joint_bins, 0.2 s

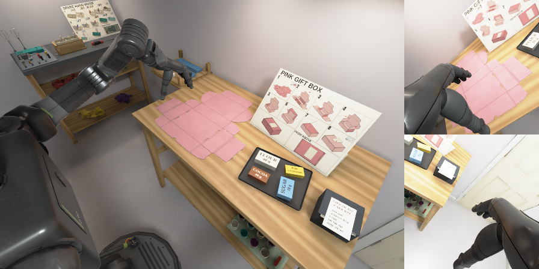R joints 10 71 45 91 73 -103 -12, 346 -605 1085, 0 1 -100, 100 0 0, 96, tips 15 -12 123, 21 106 124, 4 106 125, -13 107 122, -28 104 102. L joints 90 34 -51 106 61 -110 55, 496 152 1140, 0 0 -100, -100 0 0, 96, tips 15 12 123, 21 -106 124, 4 -106 125, -13 -107 122, -28 -104 102. Torso joints 276. Base. Camera 191 -364 1530, 44 54 -72, 77 -63 0

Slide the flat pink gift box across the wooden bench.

128 128 127 128 128 128 129 255 128 128 128 128 128 128 128 128 128 128 128 128 128 128 128 128 129 128 128 128 129 128 255 128 128 128 128 128 128 128 128 128 128 128 128 128 128 128 128 129 129 129
